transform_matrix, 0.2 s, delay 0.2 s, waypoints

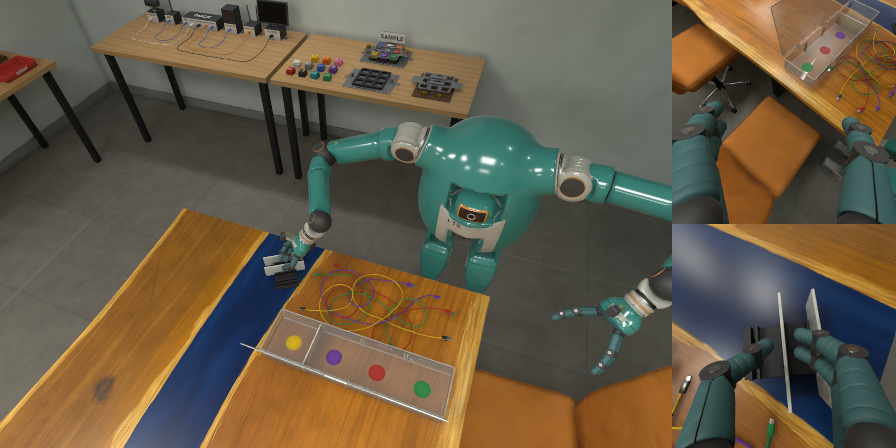R 371 -561 825, 29 -52 -80, -87 -49 0, 22, tips 0 -20 146, 12 19 147, -12 19 147. L 467 309 1036, 46 -54 -70, -77 -64 -1, 126, tips 0 75 145, 12 -74 147, -12 -74 147. Base. Camera 1100 -19 2017, -60 -28 -75, -37 93 -4
right matrix: 0.393 -0.872 0.292 0.371 -0.700 -0.489 -0.520 -0.561 0.596 0.000 -0.803 0.825; gripper: 0.022; thumb: 0.000 -0.020 0.146; index: 0.012 0.019 0.147; middle: -0.012 0.019 0.147
left matrix: 0.446 -0.767 0.461 0.467 -0.545 -0.642 -0.540 0.309 0.710 -0.010 -0.704 1.036; gripper: 0.126; thumb: 0.000 0.075 0.145; index: 0.012 -0.074 0.147; middle: -0.012 -0.074 0.147
base: 0.000 0.000 0.000

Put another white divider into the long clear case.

right matrix: 0.390 -0.875 0.289 0.371 -0.702 -0.485 -0.522 -0.561 0.596 0.001 -0.803 0.803
